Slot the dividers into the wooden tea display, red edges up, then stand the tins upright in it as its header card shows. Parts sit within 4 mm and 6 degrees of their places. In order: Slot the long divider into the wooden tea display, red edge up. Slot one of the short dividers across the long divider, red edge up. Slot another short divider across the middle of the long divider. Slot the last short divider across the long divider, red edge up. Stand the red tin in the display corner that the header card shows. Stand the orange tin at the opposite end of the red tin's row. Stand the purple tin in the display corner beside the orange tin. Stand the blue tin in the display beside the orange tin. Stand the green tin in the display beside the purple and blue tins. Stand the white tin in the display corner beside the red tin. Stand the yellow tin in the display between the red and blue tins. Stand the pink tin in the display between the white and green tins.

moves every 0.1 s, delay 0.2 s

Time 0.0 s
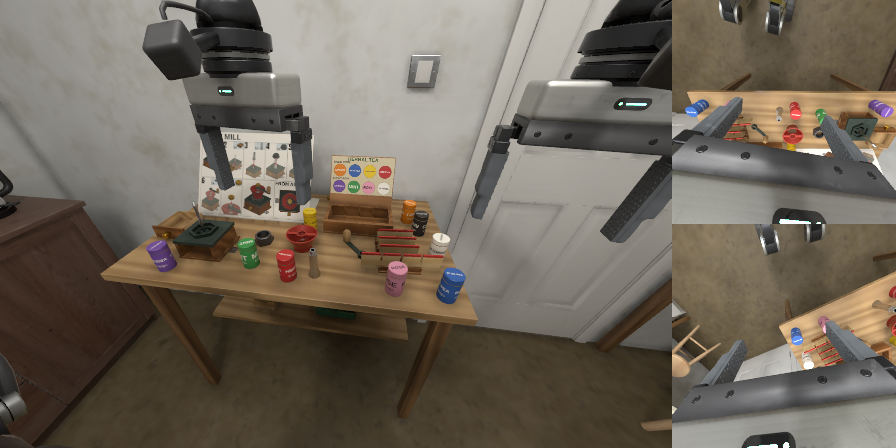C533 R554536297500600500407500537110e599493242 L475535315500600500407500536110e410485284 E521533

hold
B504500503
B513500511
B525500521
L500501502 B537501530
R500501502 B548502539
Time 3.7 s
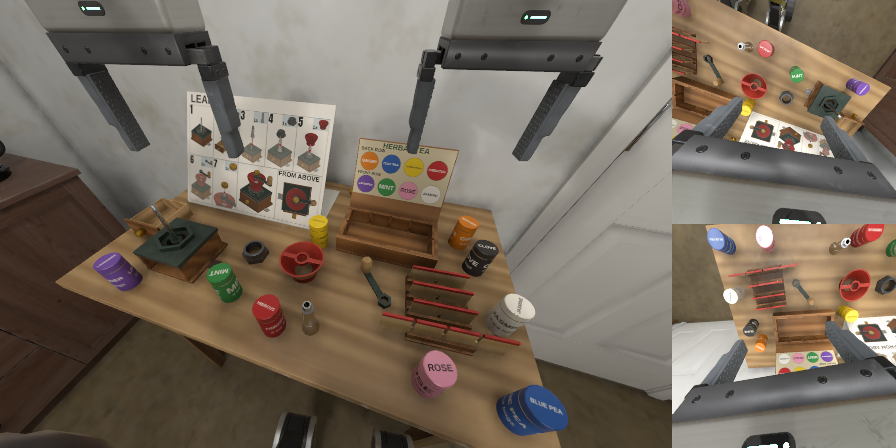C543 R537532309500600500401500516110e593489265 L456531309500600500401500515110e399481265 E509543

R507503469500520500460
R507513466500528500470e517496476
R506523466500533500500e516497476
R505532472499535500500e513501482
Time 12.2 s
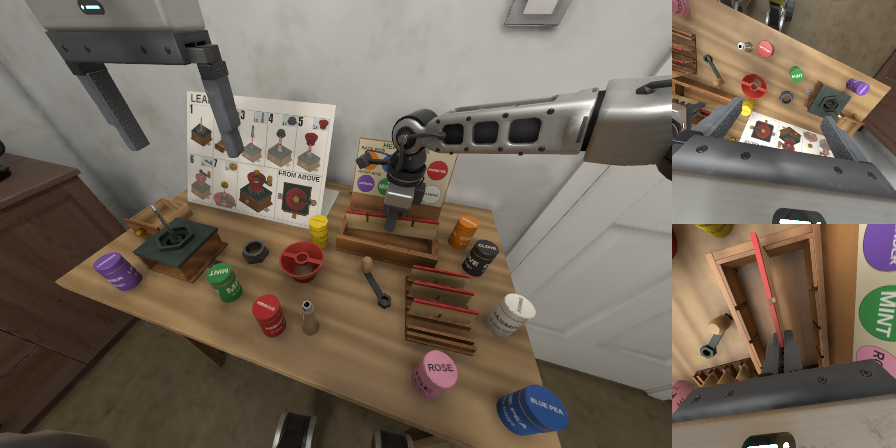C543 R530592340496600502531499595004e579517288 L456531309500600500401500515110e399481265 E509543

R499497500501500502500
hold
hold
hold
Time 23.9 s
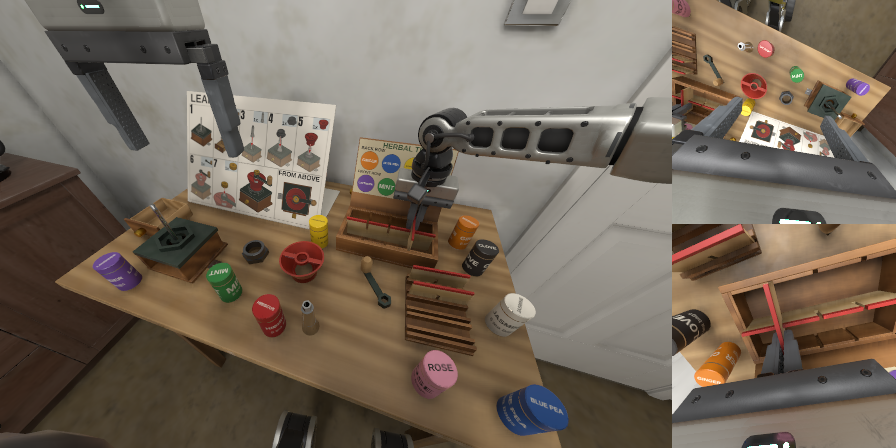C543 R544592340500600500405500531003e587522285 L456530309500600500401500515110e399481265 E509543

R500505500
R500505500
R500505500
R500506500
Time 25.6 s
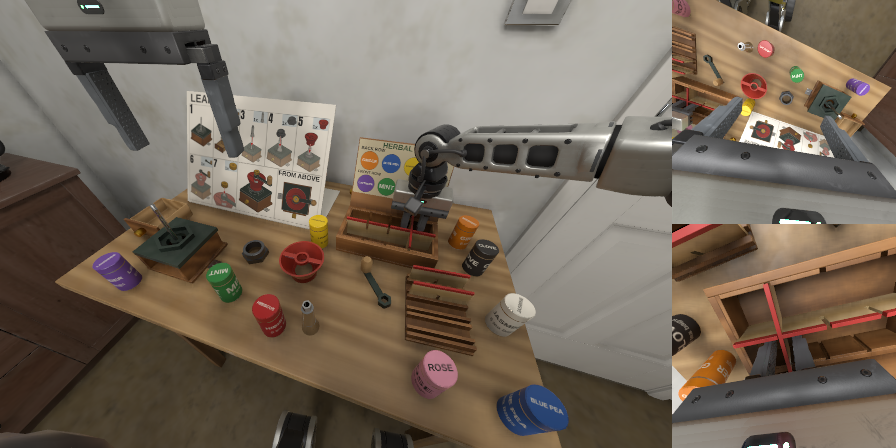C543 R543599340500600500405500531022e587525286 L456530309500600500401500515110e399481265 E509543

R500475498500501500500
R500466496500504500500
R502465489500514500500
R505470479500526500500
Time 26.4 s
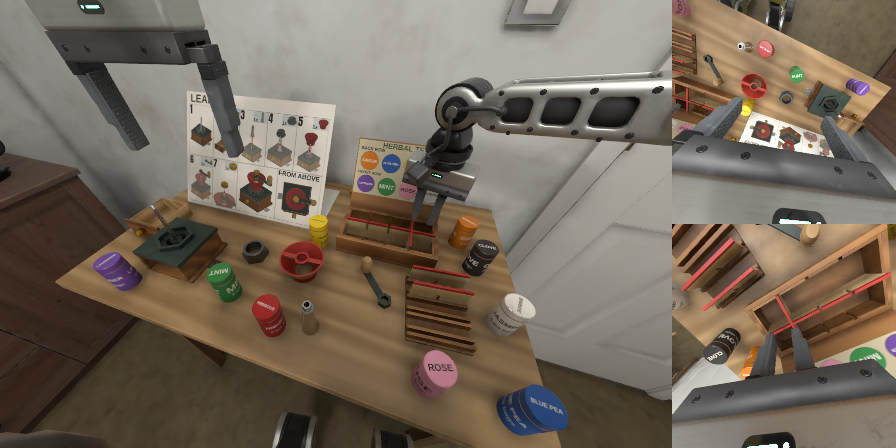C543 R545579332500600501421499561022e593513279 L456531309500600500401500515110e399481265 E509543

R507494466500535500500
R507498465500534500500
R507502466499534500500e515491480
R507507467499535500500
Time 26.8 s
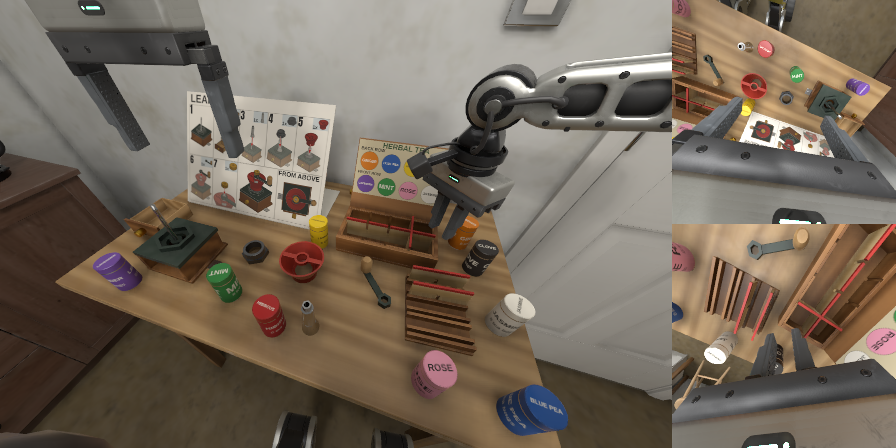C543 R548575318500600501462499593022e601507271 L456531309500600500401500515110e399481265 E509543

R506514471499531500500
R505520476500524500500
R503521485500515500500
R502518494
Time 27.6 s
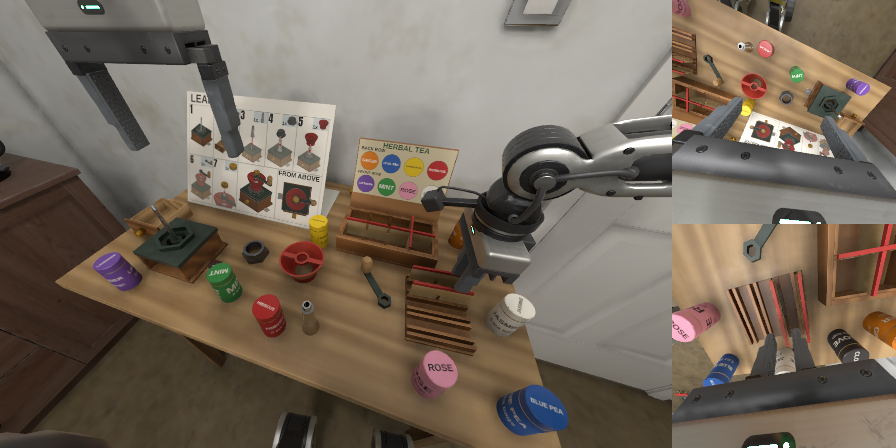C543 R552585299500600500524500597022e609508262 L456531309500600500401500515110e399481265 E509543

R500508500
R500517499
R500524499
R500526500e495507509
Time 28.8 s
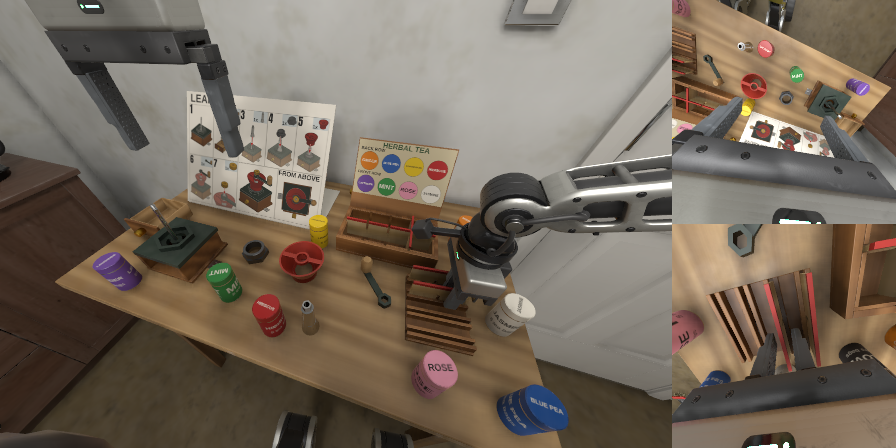C543 R552599299500600500524500597022e608513267 L456530309500600500401500515110e399481265 E509543

hold
R500498500
R500492501
R500484501
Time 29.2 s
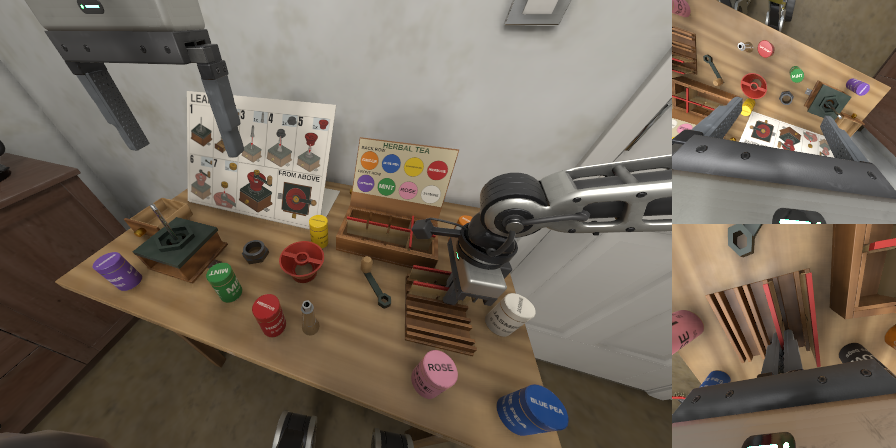C543 R551599299500600500524500597003e608513267 L456530309500600500401500515110e399480265 E509543

R499474504500495500500
R497467508500489500500
R492467516500480500500
R488471524500471500500
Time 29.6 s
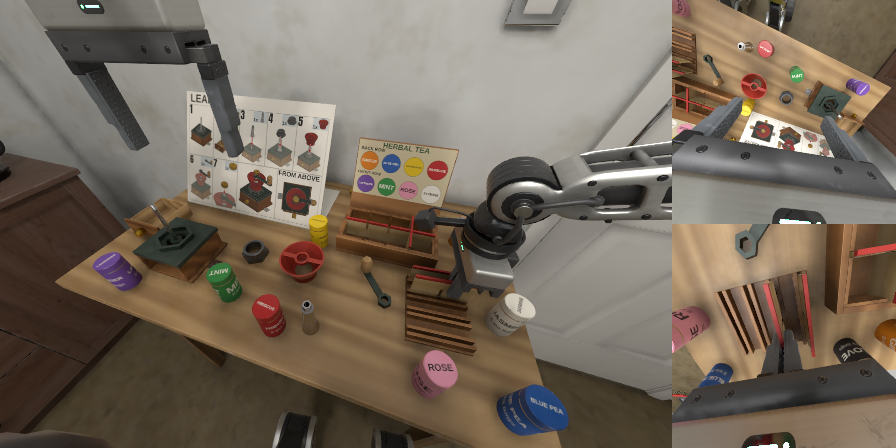C543 R551592300500600500521500598003e608510265 L456530309500600500401500515110e399481265 E509543

R486477530500467500500e481493516
R485482533500467500500
R484485535500466500500
R484488535500466500500
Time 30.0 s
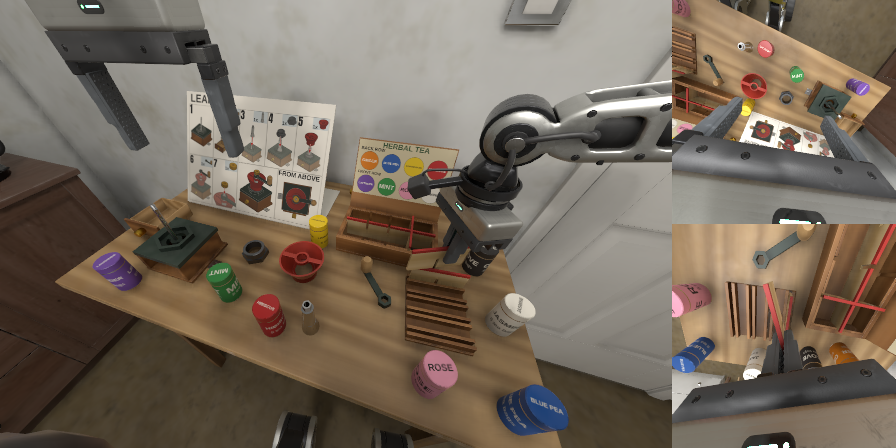C543 R547579309500600500482500598003e603507268 L456530309500600500401500515110e399481265 E509543

R484492536500466500500
R484497536501466500500
R484503536501467500500
R484508536501468500500e470512520
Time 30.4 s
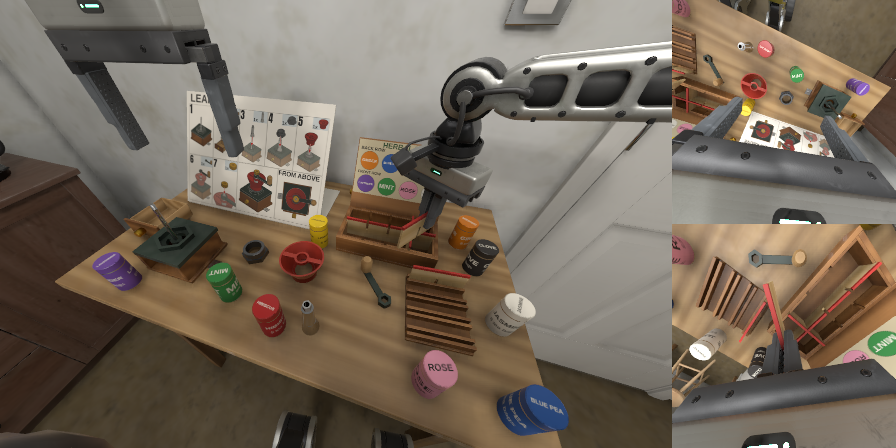C543 R540573325500600499436501577003e593508278 L456530309500600500401500515110e399480265 E509543

R486514532500473500500e471513517
R488519526501480500500
R493519516501489500500
R498515507501496500500
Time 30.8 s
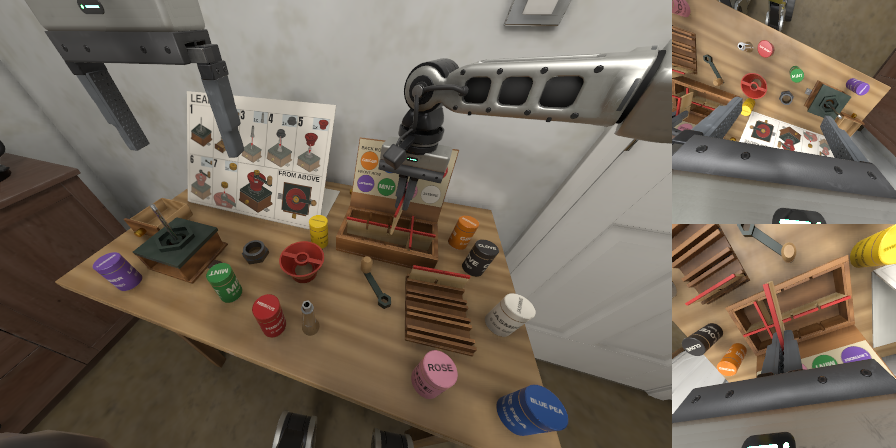C543 R533577340500600499409500541003e581514287 L456531309500600500401500515110e399481265 E509543

R500508501
R500503500
hold
hold
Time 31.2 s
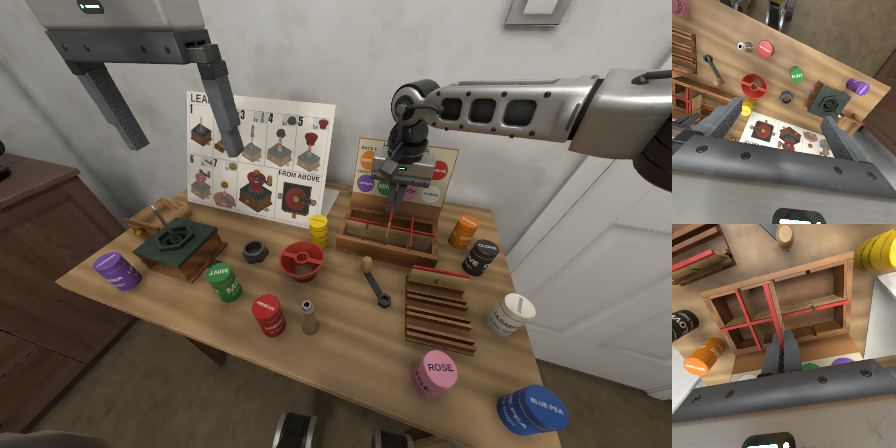C543 R531583344500600500405500531003e577518289 L456530309500600500401500515110e399481265 E509543

hold
R500502499
R500505499
R500506500
R500506500
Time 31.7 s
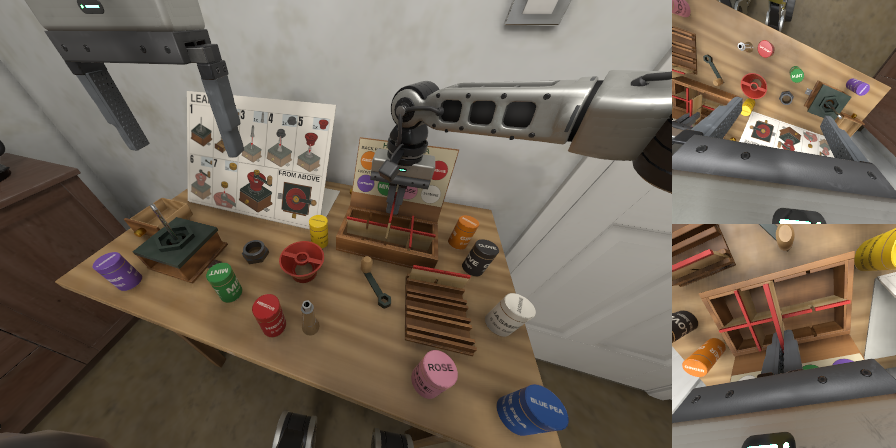C543 R531584344500600500405500531003e577519289 L456530309500600500401500515110e399481265 E509543

R500505500501500500500
R501505500501500501500
R501505500
R500504500
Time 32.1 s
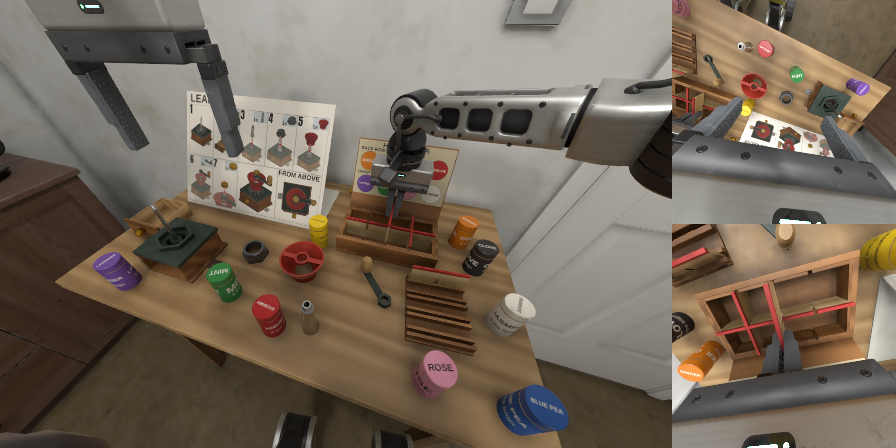C543 R531586344500600501405500531003e577520289 L456530309500600500401500515110e399481265 E509543

R500503500
R500503500
R500503500
R500503500
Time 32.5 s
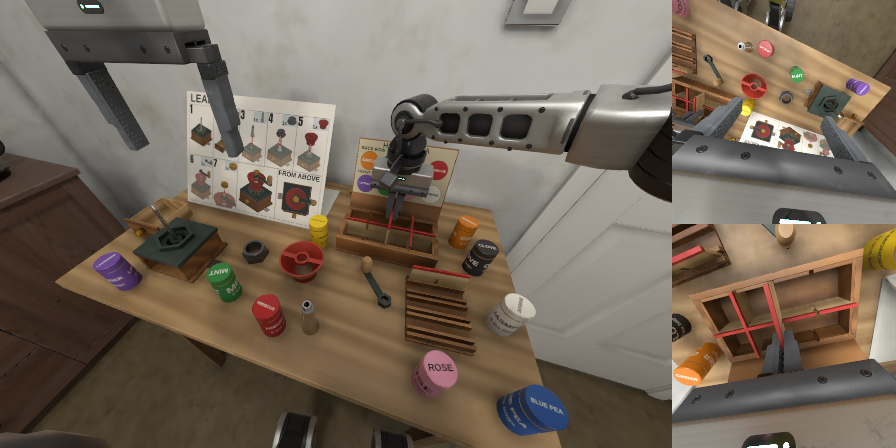C543 R532588344499600501405499531003e578521289 L456530309500600500401500515110e399481265 E509543

R500504500
R500505500
R500505500
R500505500
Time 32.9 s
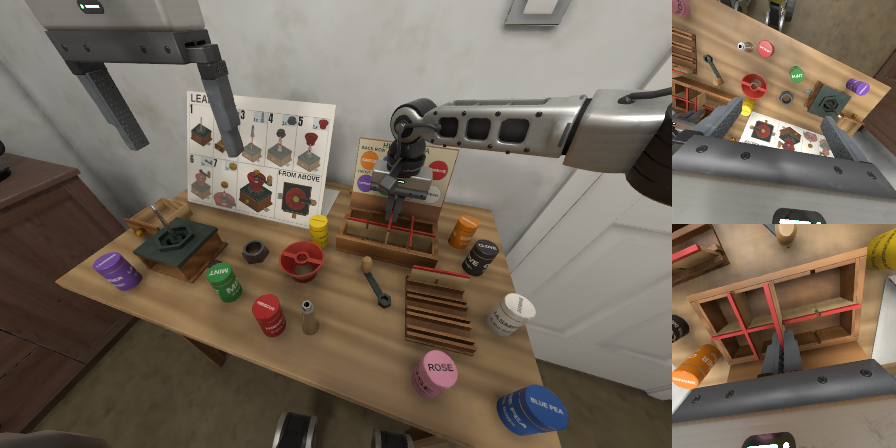C543 R532590344499600501405499531003e578521289 L456530309500600500401500515110e399481265 E509543

R500504500
R500504500
R500504500
R500504500
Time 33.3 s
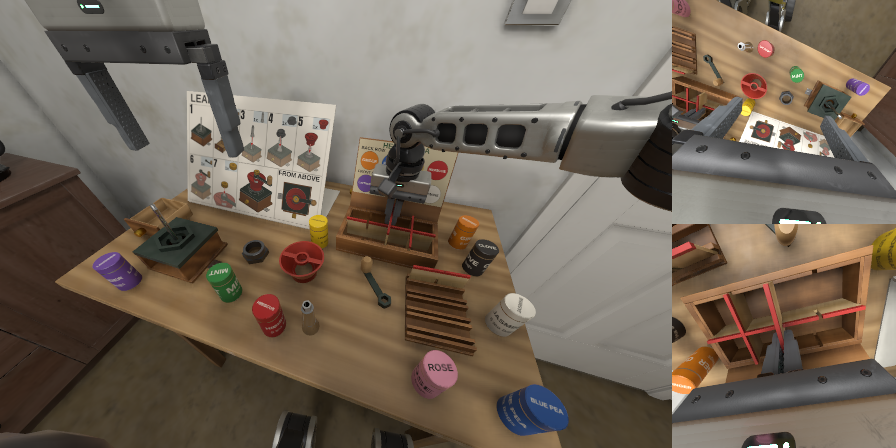C543 R532592344499600501405499531003e578523290 L456530309500600500401500515110e399481265 E509543

R500505500
R500506500
R500506500500500499500
R500505500
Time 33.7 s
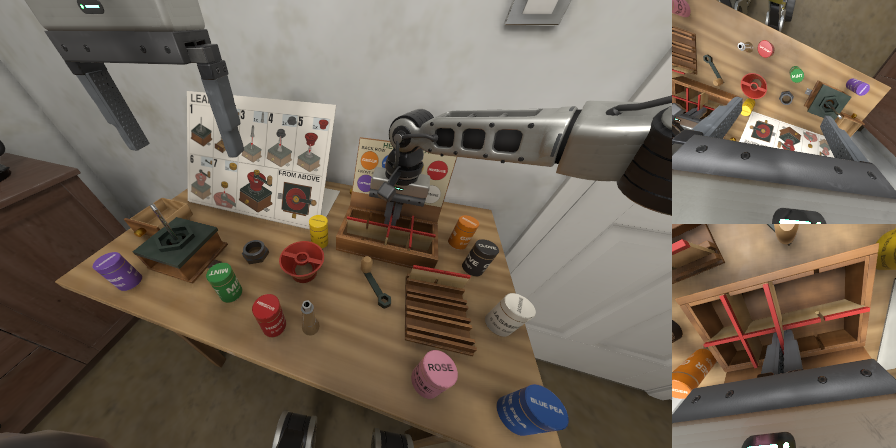C543 R532594344499600501405499531003e578524290 L456530309500600500401500515110e399481265 E509543

R500505500499500500500
R500505500499500500500
R500506500
R500506500
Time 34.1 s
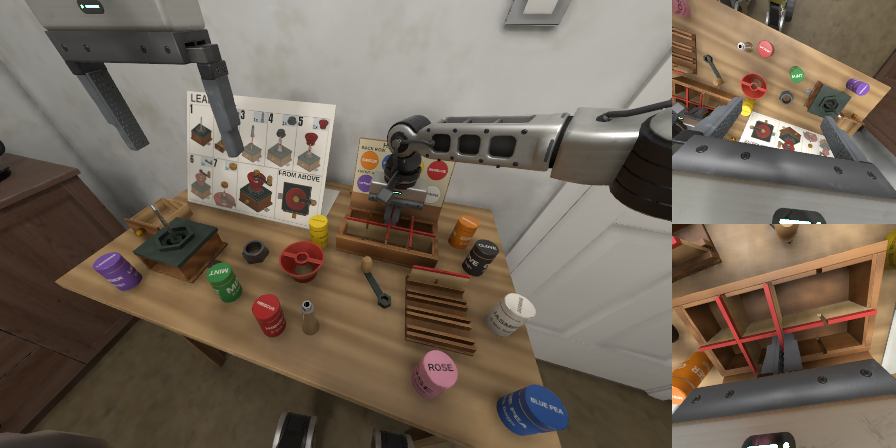C543 R532596344500600500405500531003e577525290 L456530309500600500401500515110e399481265 E509543

R500505500
hold
hold
hold
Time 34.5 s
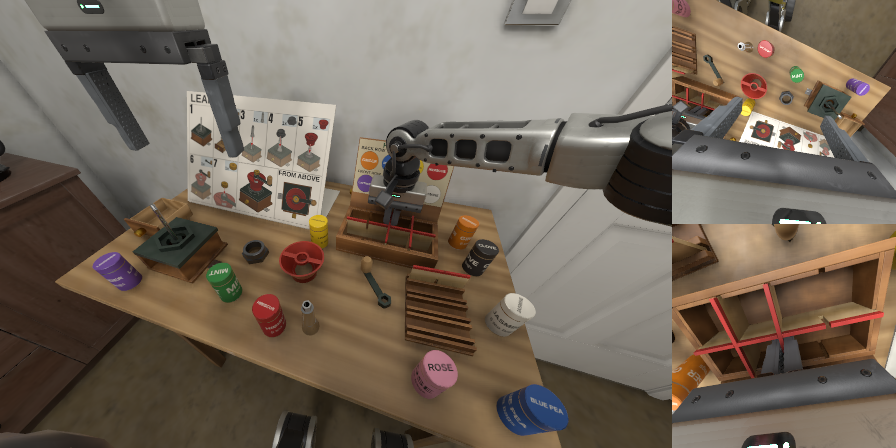C543 R532598344500600500405500531003e576526290 L456530309500600500401500515110e399481265 E509543

R500501500500500500519
hold
hold
R500500500
R500499500
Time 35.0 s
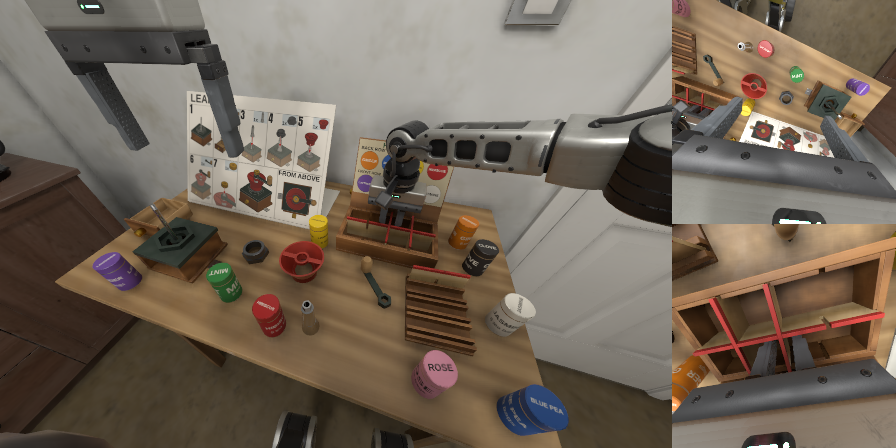C543 R532598344500600500405500531022e576526290 L456530309500600500401500515110e399481265 E509543

R500493500
R500484500
R501473498500502500500
R502466496500505500500
R507466489500516500500
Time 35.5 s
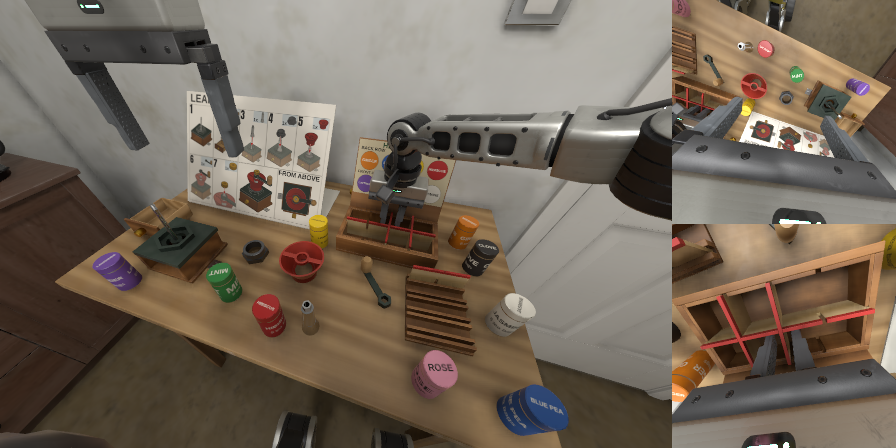C543 R532594344500600500405500532022e577525290 L456530309500600500401500515110e399481265 E509543

R513470480500528500500e520475487
R516477475500533500500
R517483473499534500500
R517487471499535500500
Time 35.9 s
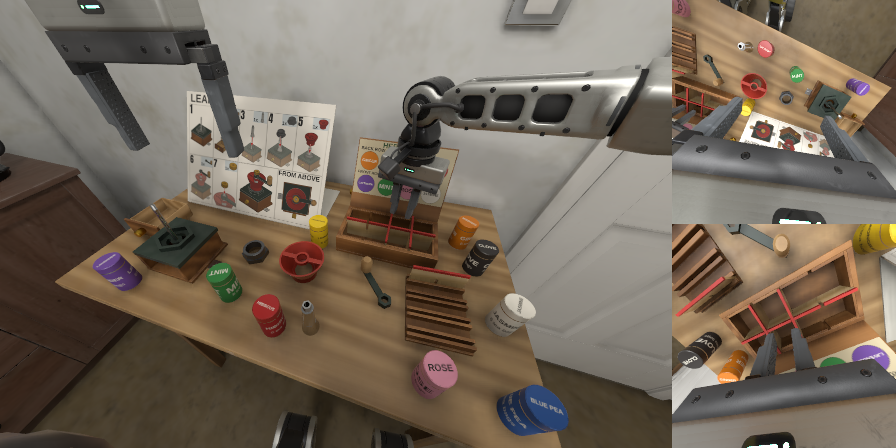C543 R536580338500600501419500558022e582516286 L456531309500600500401500515110e399481265 E509543

R518490471500535500500
R519495470500534500500e524487478
R519499470499534500500
R519504470499535500500
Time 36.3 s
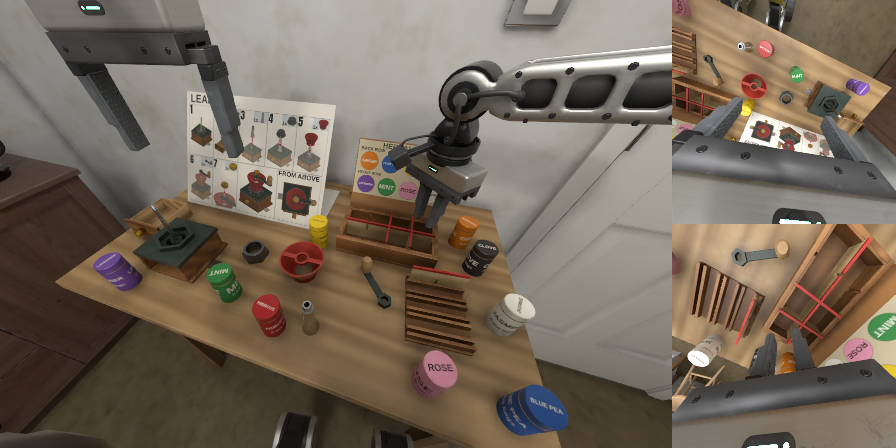C543 R543575325500600501458499591022e594509278 L456531309500600500401500515110e399481265 E509543

R518509471500534500500
R515515475500529500500
R512520480500522500500
R508521488499513500500e506504495
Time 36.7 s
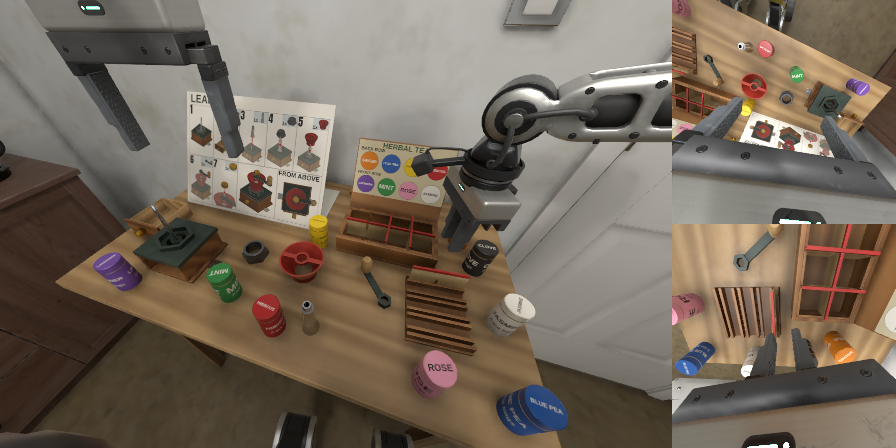C543 R551577312500600501508499600022e604506268 L456531309500600500401500515110e399481265 E509543

R503518496
R500510500
R500503500500500500500
R500500500
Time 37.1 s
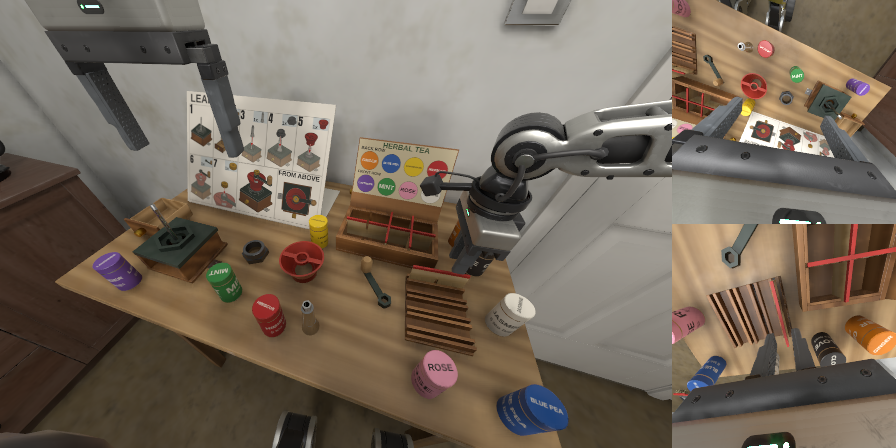C543 R554585308500600500524500597022e607508265 L456530309500600500401500515110e399481265 E509543

hold
R500501500
R500507500
R500515500
R500523499
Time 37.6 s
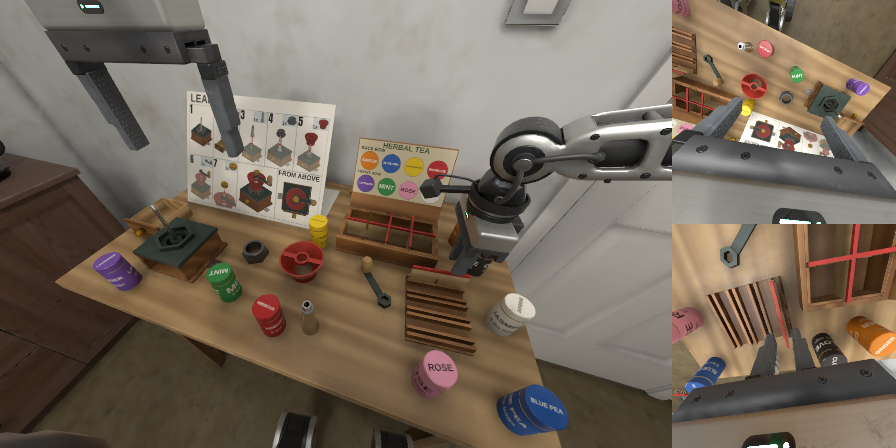C543 R554586308500600500524500597022e607508265 L456530309500600500401500515110e399481265 E509543

R500527500
R500522500
R500514500
R500506500
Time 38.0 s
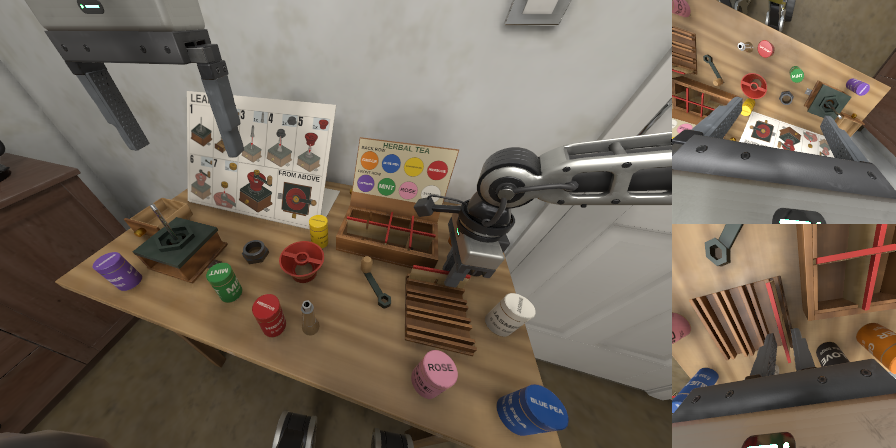C543 R554596308500600500524500597022e607512268 L456530309500600500401500515110e399481265 E509543

R500502500
hold
hold
R500500500500500500478
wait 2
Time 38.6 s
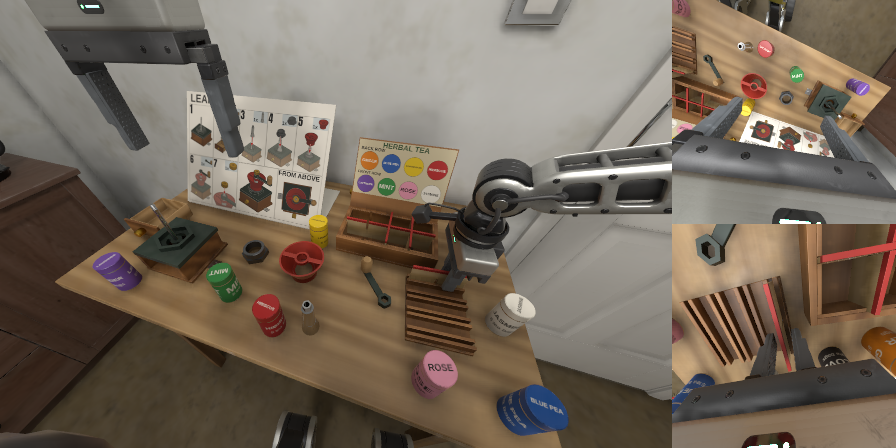C543 R554598308500600500524500597022e607514269 L456530309500600500401500515110e399481265 E509543

hold
R500496500
R500489500
R499479501500498500500
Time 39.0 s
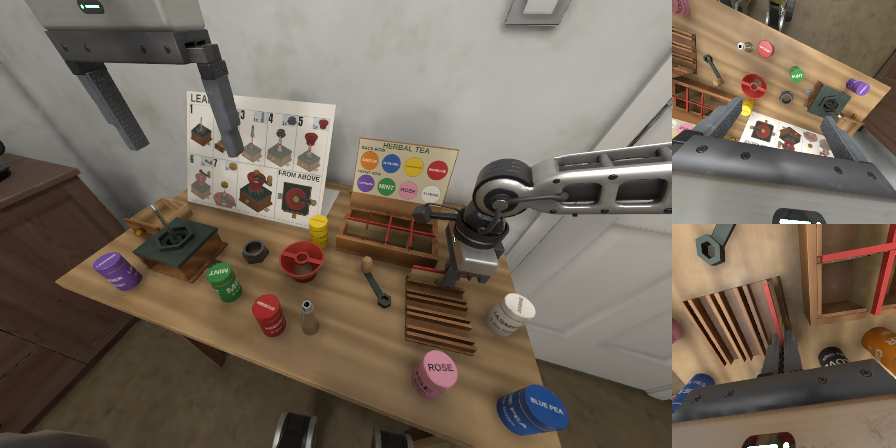C543 R554599308500600500524500597003e607514269 L456530309500600500401500515110e399481265 E509543

R496470504500494500500e497485497
R491466511500486500500
R484468519500476500500
R479474524500469500500
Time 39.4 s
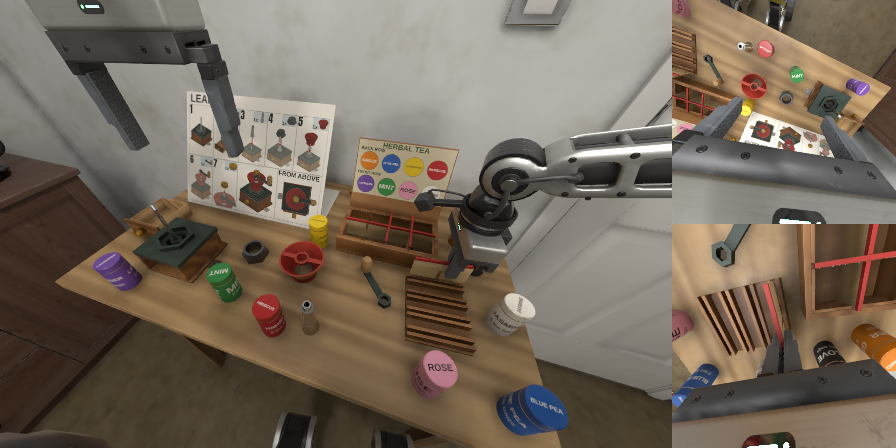C543 R553590309500600500520500598003e607511267 L456531309500600500401500515110e399481265 E509543

R475479528500466500500
R474483530500466500500
R473486531500466500500
R473490531500466500500
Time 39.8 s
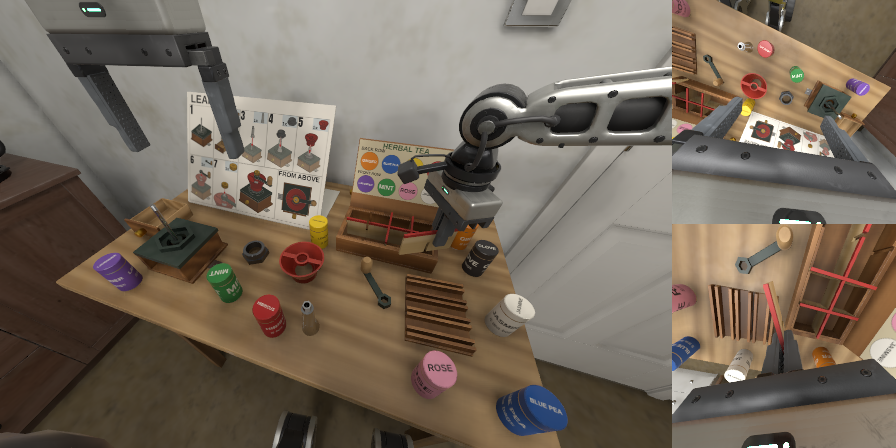C543 R545578319500600500477500597003e599508274 L456531309500600500401500515110e399481265 E509543

R473494532501466500500e466505520
R472500532501466500500e464508519
R472505532501466500500e462513519
R475511530500469500500
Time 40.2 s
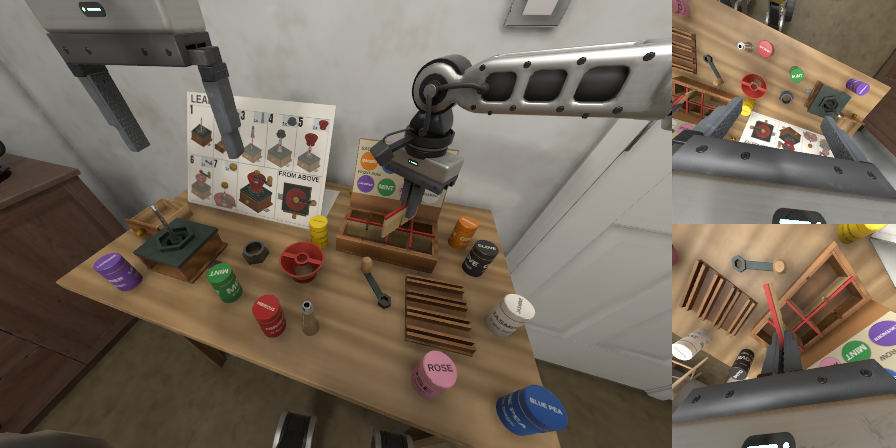C543 R533573332500600499433501574003e585510283 L456531309500600500401500515110e399481265 E509543

R478516527500476500500
R484519520501484500500
R492518510
R498513504501498500500
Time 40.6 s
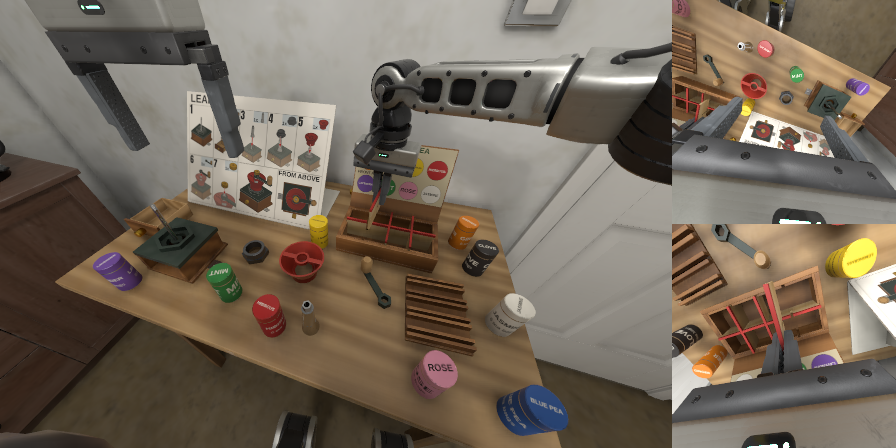C543 R522578345500600499407501537003e568517291 L456531309500600500401500515110e399480265 E509543

hold
hold
hold
hold
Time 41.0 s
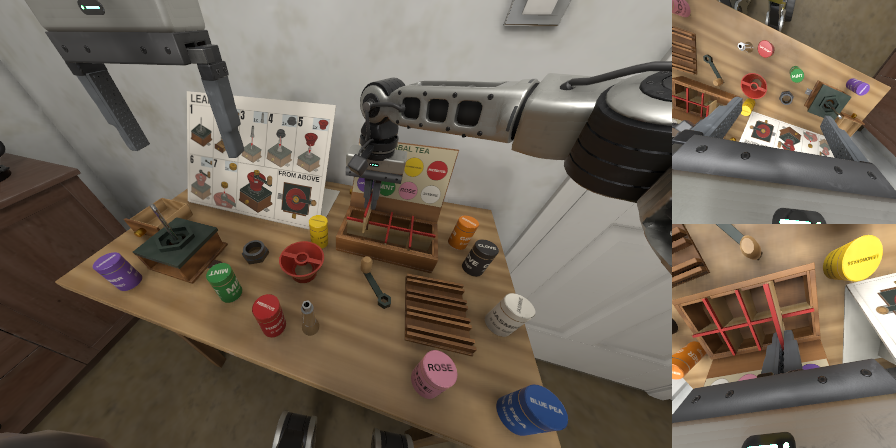C543 R519583348500600500405500531003e564521292 L456531309500600500401500515110e399481265 E509543

R500501500
R500504500
R500506500
R500506500
R500505500
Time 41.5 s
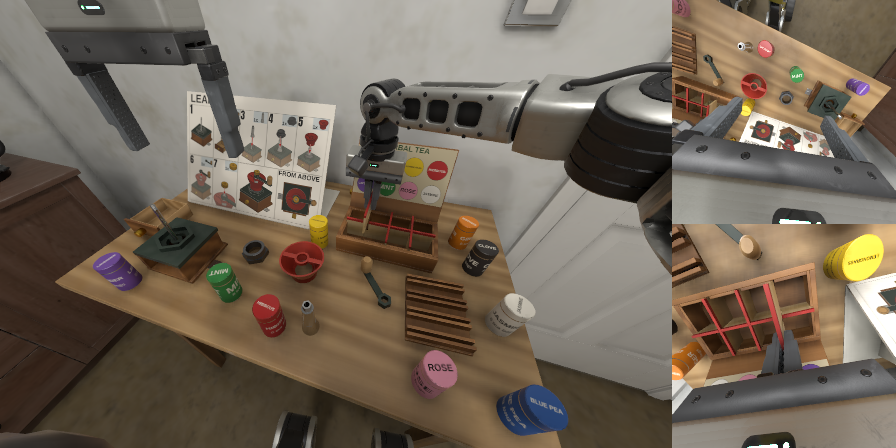C543 R519584348500600500405500531003e564521292 L456531309500600500401500515110e399481265 E509543

R500505500
R500505500
R500505500
R500504500
